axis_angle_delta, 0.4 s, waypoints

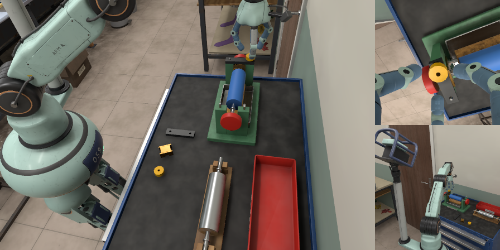R 638 184 1126, 0 0 -100, -87 -49 0, 45, tips 0 -31 146, 27 15 147, -26 15 146. Base. Camera 542 -523 1572, -13 67 -74, 99 6 -12

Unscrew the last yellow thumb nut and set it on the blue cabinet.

position: 0.0 -0.2 -2.1; gripper: 3.0; thumb: 0.0 0.5 -0.1; index: -0.6 -0.4 -0.2; middle: 0.6 -0.4 -0.2
base: 0.0 0.0 0.0
